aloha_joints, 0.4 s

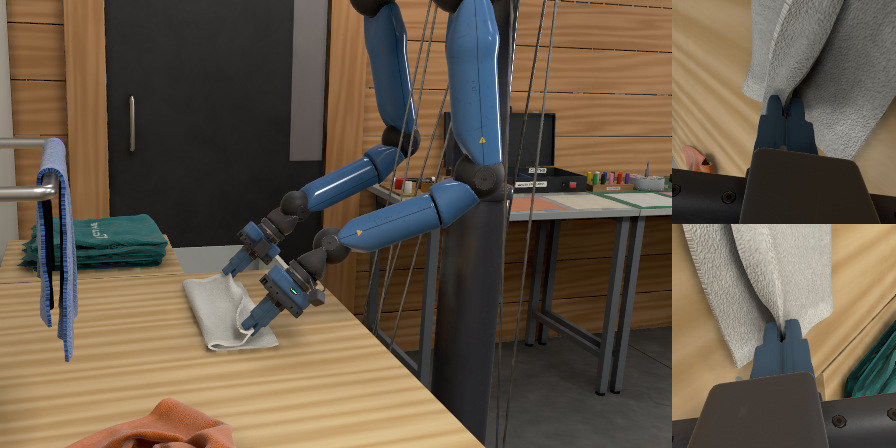R joints -5 -22 89 -11 -22 -76, 416 -200 837, 72 0 -70, 70 0 72, 4. L joints -16 -17 85 -27 -26 -55, 446 159 836, 72 0 -69, -69 0 -72, 4. Torso joints 837. Base. Camera 768 1541 1384, -32 -92 -23, -95 32 4
[-0.271, -0.292, 1.485, -0.467, -0.449, -0.955, 0.05, -0.093, -0.384, 1.554, -0.186, -0.379, -1.332, 0.05, 0.837, 0.000, 0.000, 0.000]

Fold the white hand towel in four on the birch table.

[-0.274, -0.298, 1.494, -0.468, -0.453, -0.952, 0.31, -0.094, -0.391, 1.564, -0.186, -0.381, -1.331, 0.32, 0.837, 0.000, 0.000, 0.000]
